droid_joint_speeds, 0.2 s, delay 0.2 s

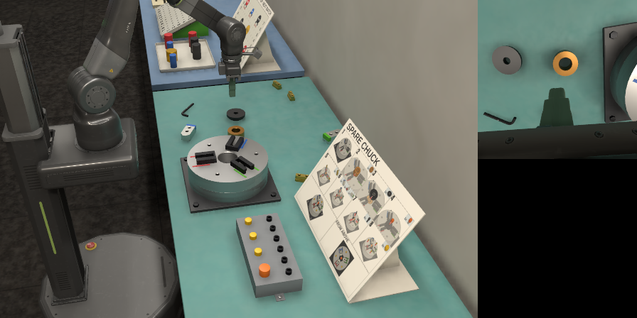R joints -21 36 93 0 51 25, 515 103 174, 0 0 -100, -7 -100 0, 0. Torso joints 509. Base. Camera 230 -1480 1051, 15 80 -59, 98 -19 0

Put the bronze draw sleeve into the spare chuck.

[0.09, 0.29, 0.01, 0.00, -0.33, -0.04, 1.00, 0.000, 0.000, 0.000, 0.00]
